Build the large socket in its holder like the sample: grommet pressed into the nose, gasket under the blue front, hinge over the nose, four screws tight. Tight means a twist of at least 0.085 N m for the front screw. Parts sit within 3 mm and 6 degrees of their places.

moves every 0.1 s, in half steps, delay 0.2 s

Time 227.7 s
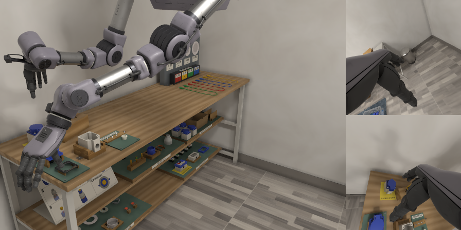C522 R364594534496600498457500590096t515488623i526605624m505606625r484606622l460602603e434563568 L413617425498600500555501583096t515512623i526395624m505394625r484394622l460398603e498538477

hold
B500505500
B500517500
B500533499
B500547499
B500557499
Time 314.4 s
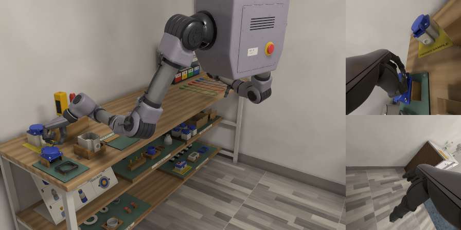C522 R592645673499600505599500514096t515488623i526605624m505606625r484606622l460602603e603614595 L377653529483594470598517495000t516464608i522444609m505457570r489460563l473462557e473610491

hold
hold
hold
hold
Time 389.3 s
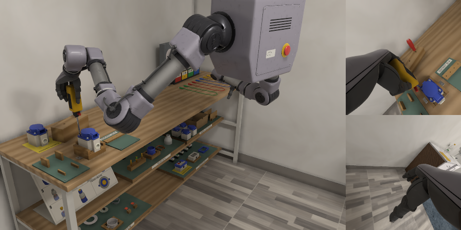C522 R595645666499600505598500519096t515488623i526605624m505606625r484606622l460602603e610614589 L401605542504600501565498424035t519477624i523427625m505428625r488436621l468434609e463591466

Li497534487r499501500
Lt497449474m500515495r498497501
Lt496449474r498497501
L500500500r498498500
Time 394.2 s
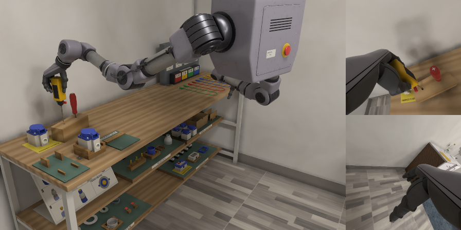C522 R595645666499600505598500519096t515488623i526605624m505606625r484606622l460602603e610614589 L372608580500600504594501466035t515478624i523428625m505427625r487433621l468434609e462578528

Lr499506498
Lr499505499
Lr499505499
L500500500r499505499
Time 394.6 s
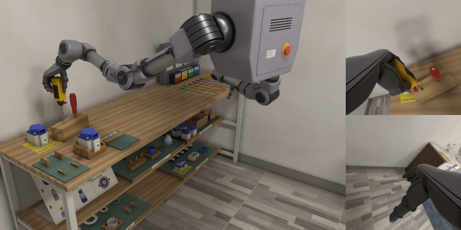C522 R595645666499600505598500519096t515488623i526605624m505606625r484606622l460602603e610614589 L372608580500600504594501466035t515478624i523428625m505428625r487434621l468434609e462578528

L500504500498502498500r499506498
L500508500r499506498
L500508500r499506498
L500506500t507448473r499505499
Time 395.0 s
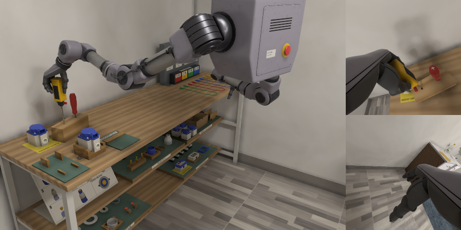C522 R595645666499600505598500519096t515488623i526605624m505606625r484606622l460602603e610614589 L372609580501600503594500465035t515478624i523428625m505428625r487434621l468434609e462577529

L500506500r499505499
L500506500r499505499
L500506500r499506498
L500504500r499506498
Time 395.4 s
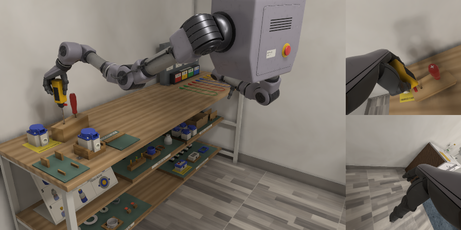C522 R595645666499600505598500519096t515488623i526605624m505606625r484606622l460602603e610614589 L372611580501600503594500465035t515478624i523428625m505427625r487433622l468434609e462578528

Lt508448473r499506498
Lr499506498
Lr499505498
L500500500r499505499
L500518500r499505499
L500538502500502500500r499505499
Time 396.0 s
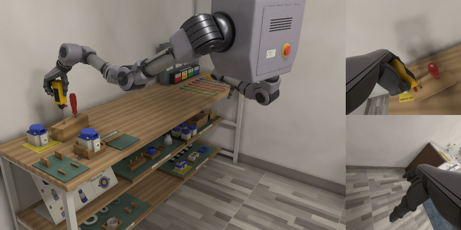C522 R595645666499600505598500519096t515488623i526605624m505606625r484606622l460602603e610614589 L372612580501600503594500465035t515478624i523428625m505427625r487433621l468434609e463578528

L500552500r499506498
L500552500r499506498
L500544500r499506498
L500532500r499505499
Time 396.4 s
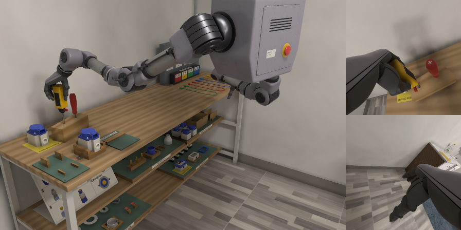C522 R595645666499600505598500519096t515488623i526605624m505606625r484606622l460602603e610614589 L372620580502600503593500464035t515478624i523428625m505427625r487433621l468434609e464580528

L500518500r499505499
Lr499505499
Lr499506498
Lr499506498
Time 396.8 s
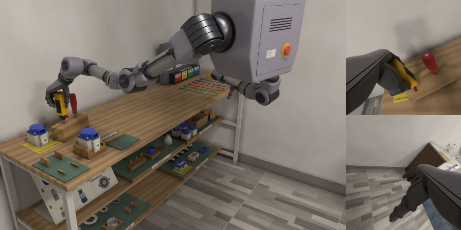C522 R595645666499600505598500519096t515488623i526605624m505606625r484606622l460602603e610614589 L373626580501600503593500464035t515478624i523428625m505427625r487433621l468434609e464581528

L498500500t506459484i498524493m500513496r499504499
Lt502485497i500509498m500505499r500501500
L500498500t500501500i500499500m500499500r500499500
Ll500499500
Li500499500m500499500r500499500l500498500
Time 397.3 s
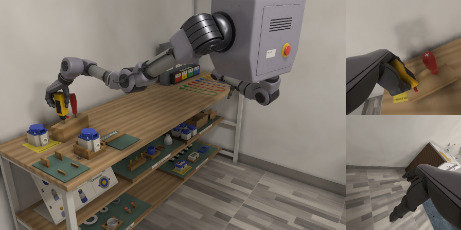C522 R595645666499600505598500519096t515488623i526605624m505606625r484606622l460602603e610614589 L372626580501600503593500464038t515480625i523427625m505427625r487433621l468434609e464580528

Lt500500499m500499500r500499500
Lt500502499i500498500m500497500r500496500l499496500
Lt500506500i501493500m500493500r499490500l498492500
Lt500509500i501490500m500491500r499487500l498489500
Lt500509500i501489500m500490500r499488500l498490500
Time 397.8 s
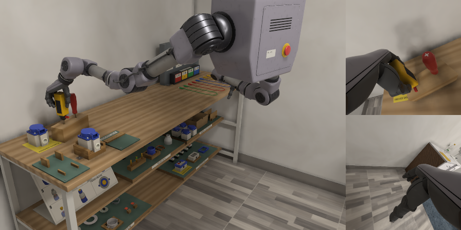C522 R595645666499600505598500519096t515488623i526605624m505606625r484606622l460602603e610614589 L372626580501600503593500464045t515483624i523423626m505422625r487428622l467429609e464581528

Lt500508500i501490500m500490500r499490500l498490500
Lt500507500i501492500m500491500r499492500l498490500
Lm500495500
Li500499500m500499500r500497500
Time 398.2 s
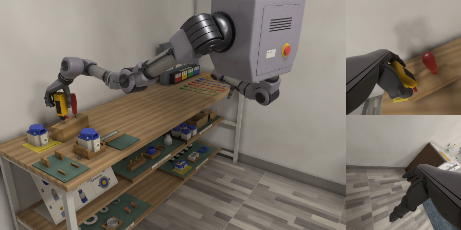C522 R595645666499600505598500519096t515488623i526605624m505606625r484606622l460602603e610614589 L372626580501600503593500464069t515493624i524410626m505410626r486414622l464414609e464581528

Li500502500m500501500l500499500
Lm500502500
Li500502500m500502500
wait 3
L500496500
L500480500
L498458500
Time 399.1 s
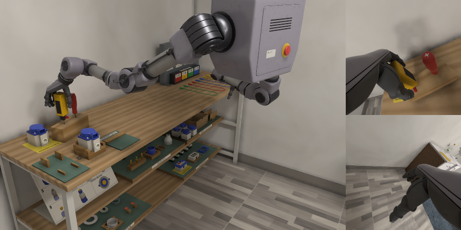C522 R595645666499600505598500519096t515488623i526605624m505606625r484606622l460602603e610614589 L372626580501600503593500464071t515496624i524411626m505410626r485411622l463411609e464581528

L498436500
L500424500
L506420496
L515422489502500502500
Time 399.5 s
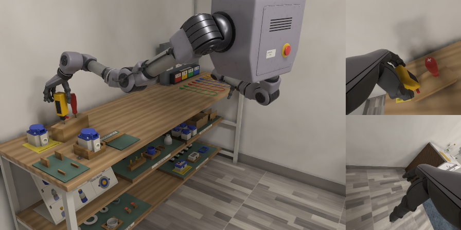C522 R595645666499600505598500519096t515488623i526605624m505606625r484606622l460602603e610614589 L372616580501600503593500464071t515496624i524411626m505410626r485411622l463411609e463579528

L536446475506500506500
L557470460507500511500
L566488455507500511500
L559492460507500509500
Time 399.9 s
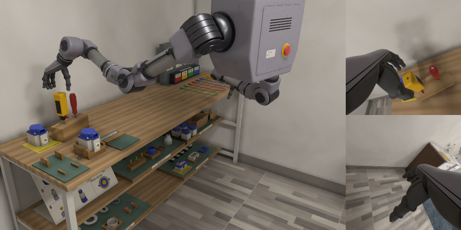C522 R595645667499600505598500519096t515488623i526605624m505606625r484606622l460602603e610614589 L377602577498600506593504464071t515496624i524411626m505410626r485411622l463411609e466587522

L544494469506500506500
L534496477504500506500
L519498487
L506500496
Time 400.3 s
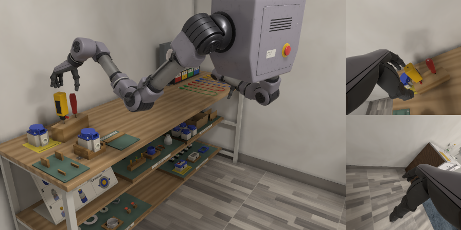C522 R595645666499600505598500519096t515488623i526605624m505606625r484606622l460602603e610614589 L388600569491599510593512465071t515496624i524411626m505410626r485411622l463411609e472597513

hold
hold
hold
hold
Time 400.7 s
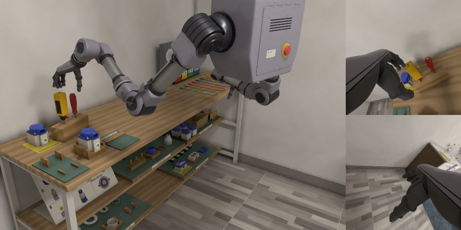C522 R595645666499600505598500519096t515488623i526605624m505606625r484606622l460602603e610614589 L389600568490599511593513465071t515496624i524411626m505410626r485411622l463411609e472598512

hold
hold
hold
hold
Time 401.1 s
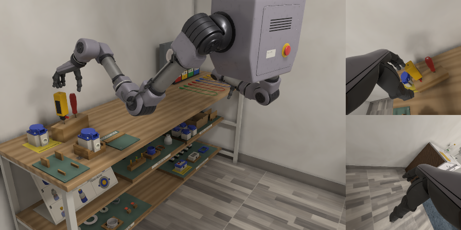C522 R595645666499600505598500519096t515488623i526605624m505606625r484606622l460602603e610614589 L389600568490599510593513465071t515496624i524411626m505410626r485411622l463411609e472598512

hold
hold
hold
hold
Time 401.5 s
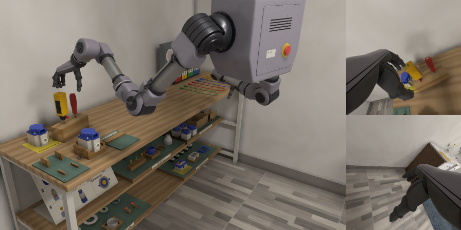C522 R595645666499600505598500519096t515488623i526605624m505606625r484606622l460602603e610614589 L389600568490599510593513465071t515496624i524411626m505410626r485411622l463411609e472598512

done
